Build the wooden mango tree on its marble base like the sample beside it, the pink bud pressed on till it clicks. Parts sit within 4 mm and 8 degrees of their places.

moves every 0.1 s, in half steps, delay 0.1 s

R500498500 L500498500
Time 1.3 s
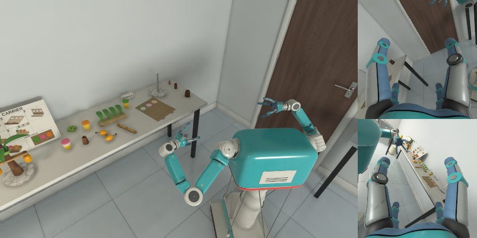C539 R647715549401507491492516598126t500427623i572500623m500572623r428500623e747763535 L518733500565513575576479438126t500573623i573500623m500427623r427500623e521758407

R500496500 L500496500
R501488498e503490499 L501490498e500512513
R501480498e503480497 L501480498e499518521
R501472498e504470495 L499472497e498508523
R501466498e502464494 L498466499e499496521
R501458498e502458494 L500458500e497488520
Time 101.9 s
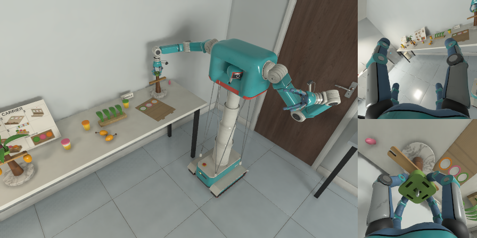C539 R453733704498600500423499436051t500468623i533500623m500532623r468500623e523677726 L648658491401513510507479597126t500573623i573500623m500427623r427500623e702708530

R504500501
hold
hold
R500498500
hold
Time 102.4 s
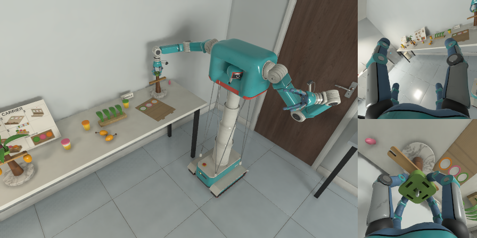C539 R453733704499600500423499436051t500468623i533500623m500532623r468500623e523677726 L648658491401513510507479597126t500573623i573500623m500427623r427500623e702708530

hold
hold
Rt500516494i476500491m500476491r524500491
Rt500503499i496500499m500495499r504500499
Rt500499500i501500500m500501500r499500500
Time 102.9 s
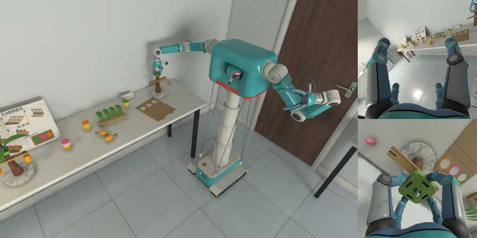C539 R453733704499600500423499436053t500467623i533500623m500533623r467500623e523677726 L648658491401513510507479597126t500573623i573500623m500427623r427500623e702708530

Rt500498500i502500500m500502500r498500500
Rt500497500i503500500m500503500r497500500
Rt500494500i506500500m500507500r494500500
Rt500492500i508500500m500508500r492500500
Rt500495500i506500500m500506500r494500500
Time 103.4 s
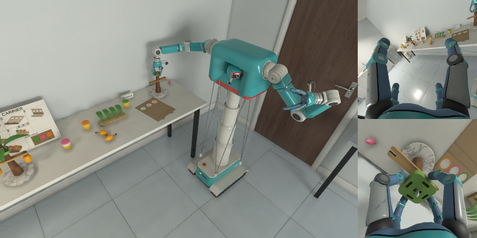C539 R453733704499600500423499436063t500461623i538500623m500538623r462500623e523677726 L648658491401513510507479597126t500573623i573500623m500427623r427500623e702708530

hold
hold
hold
hold
hold
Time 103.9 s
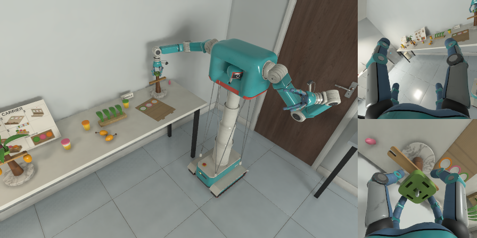C539 R453733704499600500423499436071t500458623i542500623m500542623r458500623e523677726 L648658491401513510507479597126t500573623i573500623m500427623r427500623e702708530

hold
R500496500
R498496499
hold
hold
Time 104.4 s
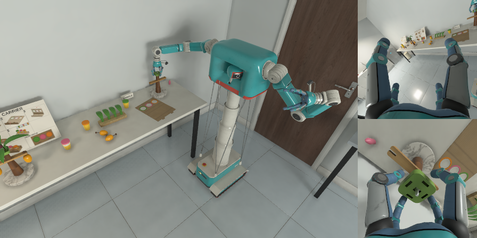C539 R453732704499600500423499436071t500458623i542500623m500542623r458500623e522677726 L648658491401513510507479597126t500573623i573500623m500427623r427500623e702708530

hold
R502488501
R504476501
R504452501
R504434506502504501500
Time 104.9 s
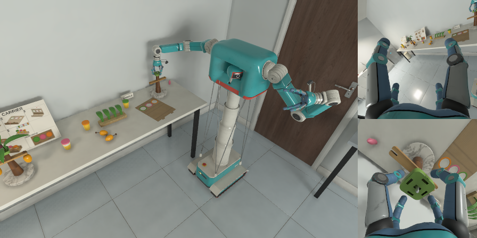C539 R453727704498600500423499436071t500458623i542500623m500542623r458500623e523674727 L648658491401513510507479597126t500573623i573500623m500427623r427500623e702708530

R520434526504524506500
R538446547506544513500t500504500i496500500m500496500r504500500
R548470562512556521500t500512500i488500500m500488500r512500500
R550490564515558531500i488500500m500488500
R546500556513554536500t500502500i496500499m500496499r504500499
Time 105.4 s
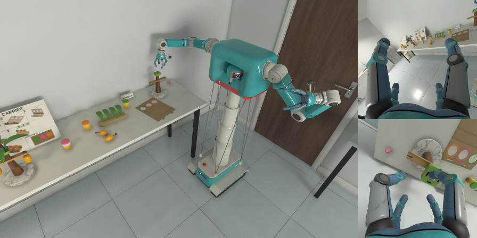C539 R461716715487599509407491465058t500465623i536500623m500536623r464500623e533670734 L648658491401513510507479597126t500573623i573500623m500427623r427500623e702708530

R542502551511552540500t500506499i491500498m500490498r510500498
R538510547509552541500t500501500i499500500m500498500r501500500
R537518547504552542500t500505499i493500499m500493499r506500499
R537530547495556543500t500500501i500500501m500501501r499500501
R535542546488560540500t500503500i496500500m500496499r504500500
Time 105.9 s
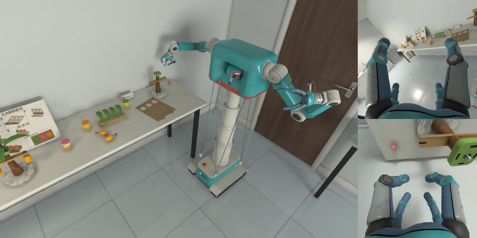C539 R472720730458586530414452517043t500471622i528500622m500528622r472500622e562685737 L648658491401513510507479597126t500573623i573500623m500427623r427500623e702708530

R532556543477564530500t500499501i502500501m500502501r499500501
R527564537466566518500
R521568531459564507500
R517570525458560498500
R515572524460560492500r499500500
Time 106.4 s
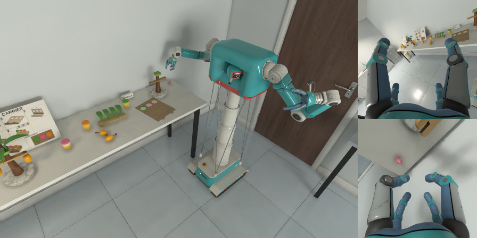C539 R479738740465590527449457575046t500470623i529500623m500529623r471500623e569702726 L648658491401513510507479597126t500573623i573500623m500427623r427500623e702708530

R516578527465562492500
R517590531471564498500
R517596531480560503500
R509582522489540502500
R499556510497516503500
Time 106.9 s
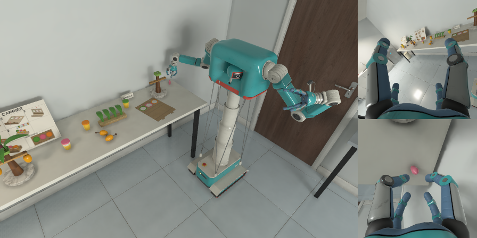C539 R483762748479596519496480598046t500470623i530500623m500529623r470500623e564712716 L648658491401513510507479597126t500573623i573500623m500427623r427500623e702708530

R496526505
R499506502500500500500
hold
hold
R489516507
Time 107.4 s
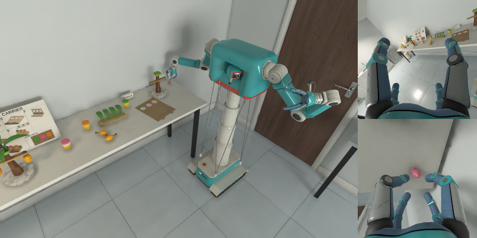C539 R483765748478596519497480598046t500470623i530500623m500529623r470500623e563713715 L648658491401513510507479597126t500573623i573500623m500427623r427500623e702708530

R480536514
R483548513
R489550507497500501500
R495542502
R499532502
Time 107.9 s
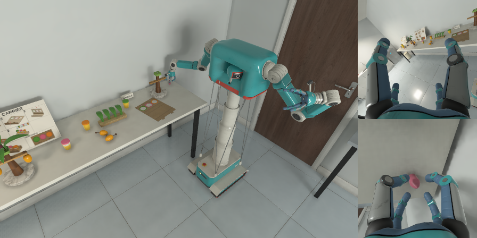C539 R479777751478596518498481598046t500470623i530500623m500529623r470500623e557714713 L648658491401513510507479597126t500573623i573500623m500427623r427500623e702708530

R500522500
R500514500
R500506500
hold
hold
